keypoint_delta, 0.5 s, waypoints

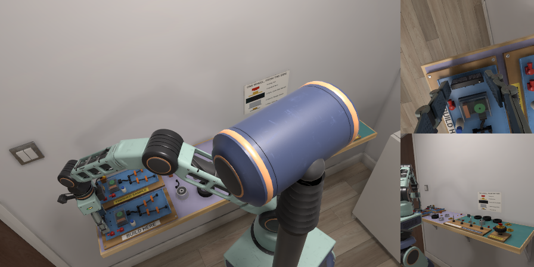R -473 943 543, -1 100 -1, -39 1 92, 68. Base. Camera 1005, -8 70 71, 99 11 0

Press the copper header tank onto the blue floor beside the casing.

R542464542500500499500501499 B500500500
